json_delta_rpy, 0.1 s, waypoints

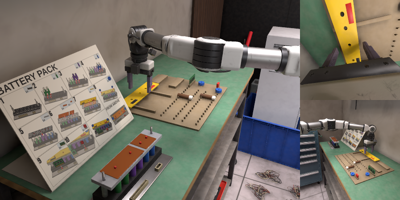R 891 -91 52, 0 -1 -100, -100 8 0, 76. Base. Camera 445 924 557, 33 -83 -45, -93 -37 0

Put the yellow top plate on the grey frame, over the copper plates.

{"arm": {"position": {"x": 0.6, "y": -1.1, "z": -14.5}}, "base": {"forward": -0.3, "left": 0.1, "turn_left": 0.0}}
